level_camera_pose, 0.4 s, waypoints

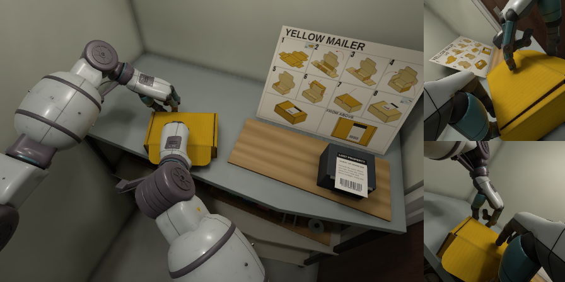R -101 531 367, 3 90 43, 5 -43 90, 55, tips 21 7 153, 21 110 154, 9 54 93. L -155 544 524, 17 97 16, -98 16 8, 2, tips 21 -42 153, 24 -75 155, 9 -55 93. Base. Camera 1463, -1 81 59, 100 1 0
R475633342503590543505457590055t500500500i500500500m500500500 L461636381517597516402516508002t500500500i500500500m500500500 B500500500

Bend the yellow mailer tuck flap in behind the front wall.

R475632343503587549504451587057t501498500m500500499 L461636381517597516402516509002t501500500i500500501m500501499
